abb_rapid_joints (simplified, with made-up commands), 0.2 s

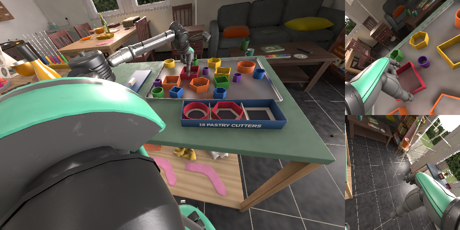R joints 133 56 -70 96 -90 107 -141, 461 -259 366, -1 0 -100, 100 0 -1, 96, tips 15 -12 123, 21 106 124, 4 106 125, -13 107 122, -28 104 102. L joints 80 87 -66 90 63 -67 47, 517 585 40, 0 -1 -100, -76 -65 1, 61, tips 15 5 124, 15 -98 125, 6 -44 74, -10 -40 66, -21 -39 60. Torso joints 208. Base. Head 57 40. Camera 118 71 354, 30 64 -70, 83 -54 -14
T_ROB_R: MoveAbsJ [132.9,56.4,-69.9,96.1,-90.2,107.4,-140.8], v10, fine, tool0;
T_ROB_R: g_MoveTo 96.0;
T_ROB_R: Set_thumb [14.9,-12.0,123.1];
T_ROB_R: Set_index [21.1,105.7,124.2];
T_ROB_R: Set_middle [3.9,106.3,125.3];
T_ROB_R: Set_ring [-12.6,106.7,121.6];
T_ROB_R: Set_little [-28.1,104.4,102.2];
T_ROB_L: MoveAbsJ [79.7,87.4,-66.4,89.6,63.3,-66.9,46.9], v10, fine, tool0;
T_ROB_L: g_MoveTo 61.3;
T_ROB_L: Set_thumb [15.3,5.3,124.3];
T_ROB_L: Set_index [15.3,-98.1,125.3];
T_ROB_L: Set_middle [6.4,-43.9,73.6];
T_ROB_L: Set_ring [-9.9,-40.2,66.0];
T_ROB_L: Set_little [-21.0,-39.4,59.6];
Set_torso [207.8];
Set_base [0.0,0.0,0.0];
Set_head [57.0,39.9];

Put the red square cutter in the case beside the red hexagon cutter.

T_ROB_L: MoveAbsJ [79.6,87.4,-66.5,89.5,63.4,-66.8,46.9], v10, fine, tool0;
T_ROB_L: g_MoveTo 44.6;
T_ROB_L: Set_thumb [15.4,-4.0,126.0];
T_ROB_L: Set_index [15.3,-89.3,126.9];
T_ROB_L: Set_middle [6.4,-43.9,70.7];
T_ROB_L: Set_ring [-9.9,-40.2,63.1];
T_ROB_L: Set_little [-20.9,-39.4,56.7];
Set_base [0.0,0.1,0.0];
Set_head [56.9,39.8];
